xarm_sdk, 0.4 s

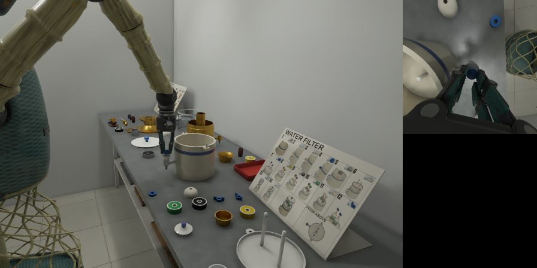R 657 19 138, 0 -1 -100, -97 24 0, 21. Base. Camera 535 -1061 557, 24 92 -31, 97 -24 4
arm.set_servo_cartesian([657.1, 19.5, 138.4, -179.9, -0.4, -103.6])
arm.set_gripper_position(157)
base.move(0.0, 0.0, 0.0)

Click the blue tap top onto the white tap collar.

arm.set_servo_cartesian([656.3, 18.7, 142.4, -180.1, 0.0, -103.7])
arm.set_gripper_position(2)
